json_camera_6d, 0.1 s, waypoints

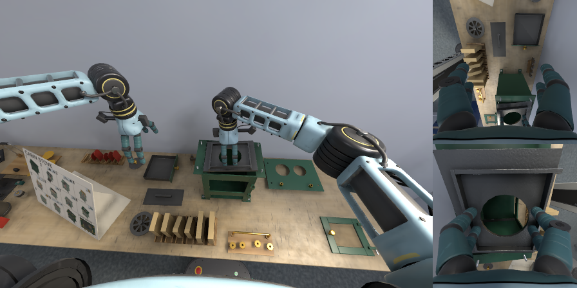R 53 37 601, 10 72 68, -7 69 -72, 87, tips 19 -53 132, 19 51 133, -19 51 133, -19 -53 132. L -244 0 523, 0 64 77, 6 -77 64, 112, tips 19 66 131, 19 -66 131, -19 -66 131, -19 66 131. Base. Camera 788, 0 -64 -77
{"right": {"position": [0.053, 0.037, 0.601], "rotation": [0.992, -0.030, -0.119, -0.066, 0.691, -0.720], "gripper": 0.087, "thumb": [0.019, -0.053, 0.132], "index": [0.019, 0.051, 0.133], "middle": [-0.019, 0.051, 0.133], "ring": [-0.019, -0.053, 0.132]}, "left": {"position": [-0.244, 0.000, 0.523], "rotation": [-0.998, -0.047, 0.041, 0.062, -0.770, 0.635], "gripper": 0.112, "thumb": [0.019, 0.066, 0.131], "index": [0.019, -0.066, 0.131], "middle": [-0.019, -0.066, 0.131], "ring": [-0.019, 0.066, 0.131]}, "base": [0.000, 0.000, 0.000]}

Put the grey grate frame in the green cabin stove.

{"right": {"position": [0.050, 0.040, 0.609], "rotation": [0.994, -0.038, -0.106, -0.050, 0.697, -0.715], "gripper": 0.112, "thumb": [0.019, -0.089, 0.116], "index": [0.019, 0.098, 0.108], "middle": [-0.019, 0.098, 0.108], "ring": [-0.019, -0.098, 0.107]}, "left": {"position": [-0.244, 0.002, 0.522], "rotation": [-0.998, -0.046, 0.042, 0.062, -0.772, 0.632], "gripper": 0.112, "thumb": [0.019, 0.066, 0.131], "index": [0.019, -0.066, 0.131], "middle": [-0.019, -0.066, 0.131], "ring": [-0.019, 0.066, 0.131]}, "base": [0.000, 0.000, 0.000]}
